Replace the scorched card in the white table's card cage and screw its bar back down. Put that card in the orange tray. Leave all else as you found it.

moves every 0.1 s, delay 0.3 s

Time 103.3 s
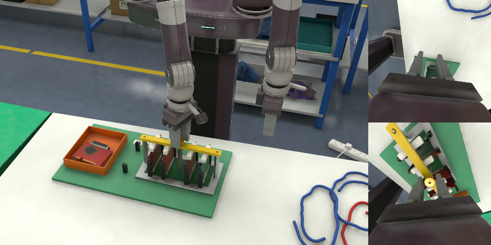C538 R496697475500600500450500414032e485582513 L558685474500600500469500405034e557561495

R499499501500438500500
R500499501500438499500
R500499501501439499500
R500499501500438500500
R499499501500439500500
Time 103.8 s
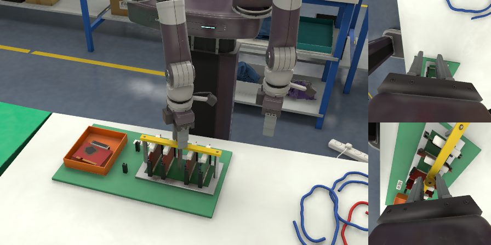C538 R496697475500600500554500416032e485582513 L558685474500600500469500405034e557561495

R499499502500439499500
R499499502500439499500
R499499501500440500500
R500500501500440500500
R500500501500439500500
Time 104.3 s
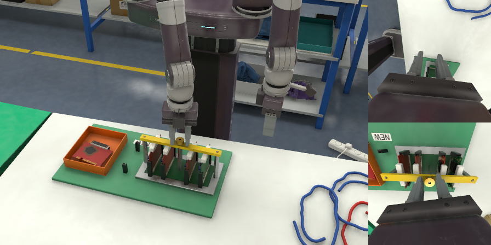C538 R496697475500600500600500501032e485582513 L558685474500600500469500405034e557561495

R499499502500439499500
R499499501500439499500
R499499501500438500500
R499499501500438500500
R500499501500439499500
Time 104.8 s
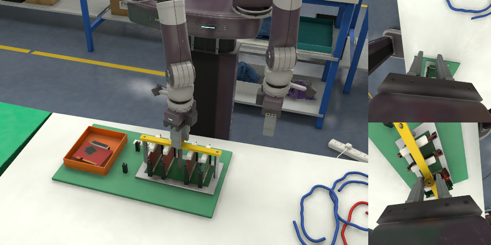C538 R496697475500600500544500590032e485582513 L558685474500600500469500405034e557561495

R500499501500440499500
R499499502500439500500
R499499501500442500500
R500499501500448499500
R500499501500462499500
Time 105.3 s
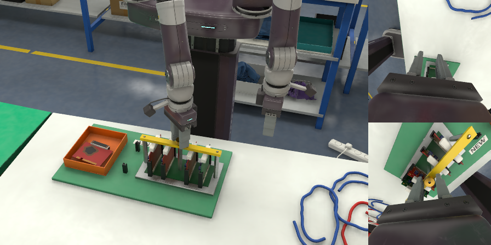C538 R496697475500600500439500579032e485583513 L558685474500600500469500405034e557561495

R499499501499480499500
R499499501499494500482
hold
R500499501500500500500
hold
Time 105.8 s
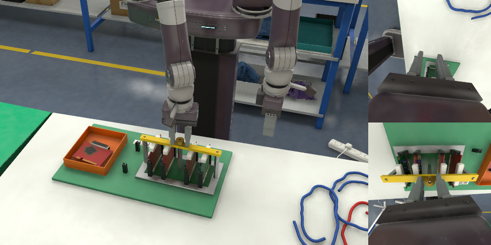C538 R496697475500600500401500513032e485583513 L558685474500600500469500405034e557561495

R500499501500507500500
R500499501500522500500
R500499501500538500500
R499499501500551500500
R499499501500558500500
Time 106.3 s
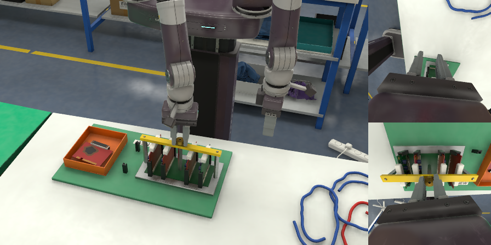C538 R496697475500600500401500516022e485583513 L558685474500600500469500405034e557561495

R499499501500561501500
R499499501500562501500
R499499502500562501500
R499499502500560501500
R499499502500561501500
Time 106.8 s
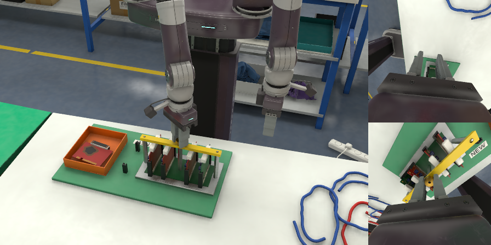C538 R496697475500600500451500587022e485583513 L559685474500600500469500405034e557561495

R499499502500561501500
R499499502501561501500
R499499502501561501500
R499499503500562501500
R499499503500561501500
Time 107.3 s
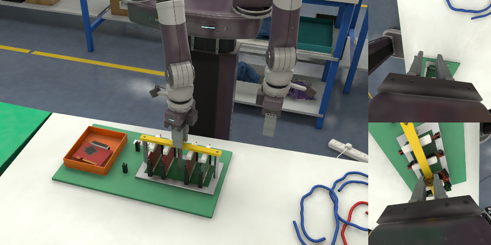C538 R496697475500600500556500583022e485583513 L558685474500600500469500405034e557561495

R499499503500561501500
R500499503500562501500
R500499503500561501500
R500499503500561501500
R500499503500561500500
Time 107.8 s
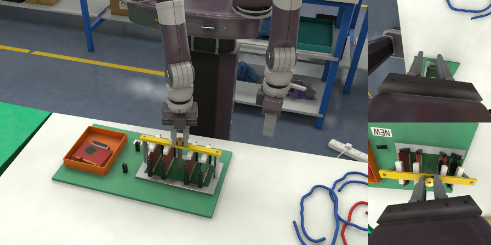C538 R496697475500600500599500485022e484583513 L558685474500600500469500405034e557561495

R500499502500562500500
R500499502500561501500
R500499502500562501500
R500499502500561500500
R500499502500558500500
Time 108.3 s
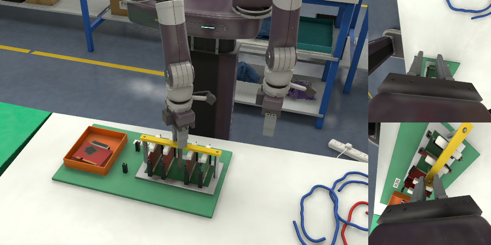C538 R496697475500600500532499405022e484583514 L558685474500600500469500405034e557561495

R500499502500551500500
R500499502500538500500
R500499501500520500500
hold
hold
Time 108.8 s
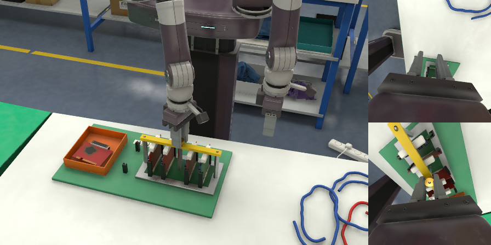C538 R496697475500600500433500426022e484583514 L558685474500600500469500405034e557561495

R500499501500500500510
hold
R500499501500499500500
R499499501500486500500
R499499502500470500500
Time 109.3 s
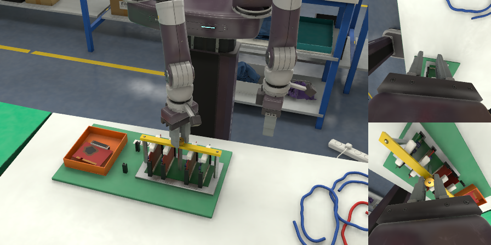C538 R496697475500600500421500439032e484583514 L558685474500600500469500405034e557561495

R499499502500454500500
R500499501500445499500
R500499501500440499500
R499500501500439500500
R499499501500438500500
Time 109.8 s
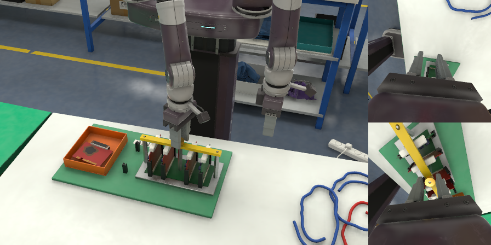C538 R496697475500600500450500413032e485583514 L558685474500600500469500405034e557561495

R500499501500439499500
R500499501500439499500
R499499502500439500500
R499499502500439500500
R499499501501439499500
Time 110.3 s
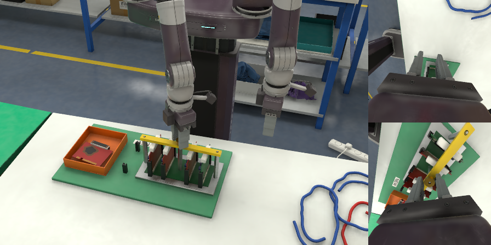C538 R496697475500600500555500416032e485583514 L558685474500600500469500405034e557561495

R499499501501439499500
R499499501500439500500
R500500501500439500500
R500499501500439499500
R499499502500439499500
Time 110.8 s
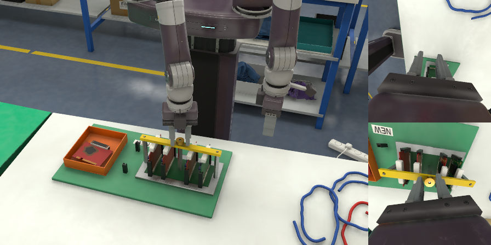C538 R496697475500600500599499512032e484583514 L558685474500600500469500405034e557561495

R499499502500439500500
R499499501500439500500
R500499501500440499500
R500499501500439499500
R499499501500438499500
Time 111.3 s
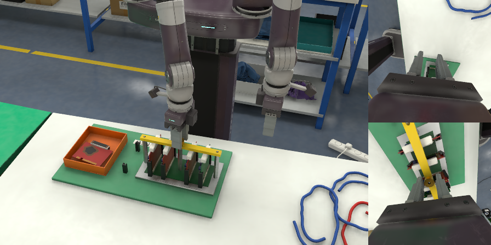C538 R496697475500600501523500597032e485583514 L558685474500600500469500405034e557561495

R499499501500439499500
R499499501499439499500
R500499501499445499500
R500499501500453500500
R499499501500471500500
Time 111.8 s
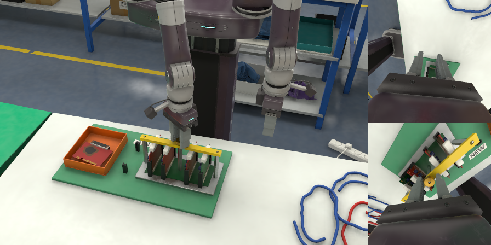C538 R496697475500600501430499572032e484583514 L558685474500600500469500405034e557561495

R499499501500488500482
hold
hold
hold
R500499502500502500500
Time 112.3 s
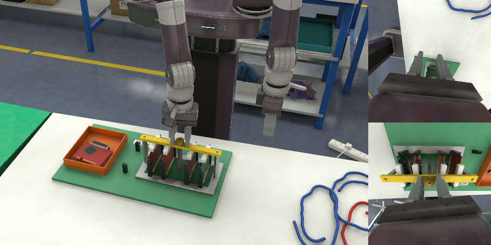C538 R496697475500600500401500512027e484583514 L558685474500600500469500405034e557561495

R500499502500514500500
R500499502499530500500
R500499502499545500500
R500499502500556500500
R499499502500561501500
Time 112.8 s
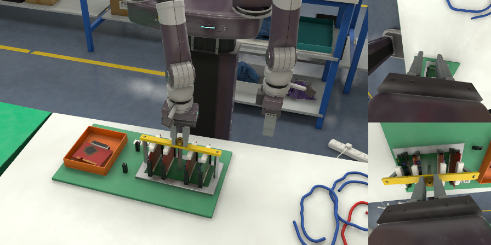C538 R496697475500600500403500525022e485583514 L558685474500600500469500405034e557561495

R499499502500561501500
R499499502500561501500
R499499502500561501500
R499499502500561501500
R499499502500561501500
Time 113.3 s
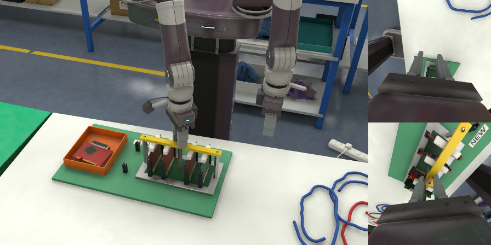C538 R496697475500600500471500596022e484583514 L559685474500600500469500405034e557561495

R499499502500561501500
R500499502500561500500
R500500502500561500500
R500500502500561501500
R500500502500562501500
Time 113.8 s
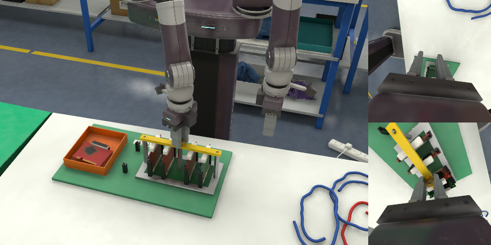C538 R496697475500600500573500568022e484583514 L558685474500600500469500405034e557561495

R500500502500562500500
R500500502500561500500
R500500502500561500500
R500500502500561501500
R500500502500562501500
